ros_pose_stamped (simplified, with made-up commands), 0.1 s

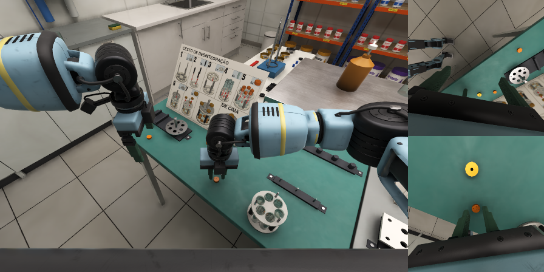R 431 -43 35, 0 0 -100, 2 -100 0, 30. L 445 165 196, 1 -1 -100, 100 -1 1, 110. Base. Head 0 47. Camera 122 0 560, 68 0 -73, 0 -100 0
right_pose: {position: {x: 0.4313, y: -0.0430, z: 0.0345}, orientation: {x: -1.000, y: -0.008, z: 0.000, w: 0.000}}
right_gripper: {position: 0.0297}
left_pose: {position: {x: 0.4454, y: 0.1648, z: 0.1959}, orientation: {x: 0.711, y: 0.703, z: 0.001, w: 0.007}}
left_gripper: {position: 0.1100}
base: {forward: 0.0000, left: 0.0000, turn_left: 0.000}
head: {pan: 0.001, tilt: 0.821}

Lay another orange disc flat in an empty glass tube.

right_pose: {position: {x: 0.4309, y: -0.0424, z: 0.0241}, orientation: {x: -1.000, y: -0.008, z: -0.001, w: 0.000}}
base: {forward: 0.0000, left: 0.0001, turn_left: 0.000}
